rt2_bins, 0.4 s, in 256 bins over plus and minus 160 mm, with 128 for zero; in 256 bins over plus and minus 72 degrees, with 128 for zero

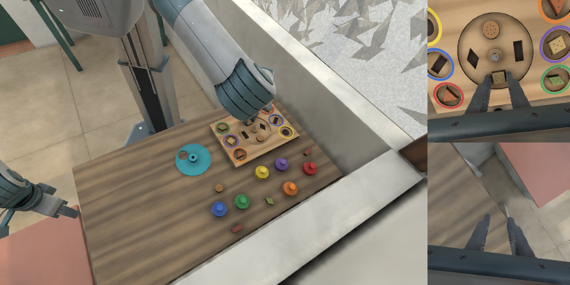R 656 73 100, 0 0 -100, -5 -100 0, 38. L 93 598 38, 0 0 -100, 66 -76 0, 34. Base. Camera 681 547 804, -49 -9 -87, -23 97 3

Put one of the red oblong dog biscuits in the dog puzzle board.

0 128 128 128 128 128 128 179 129 129 142 128 128 128 188 128 128 128
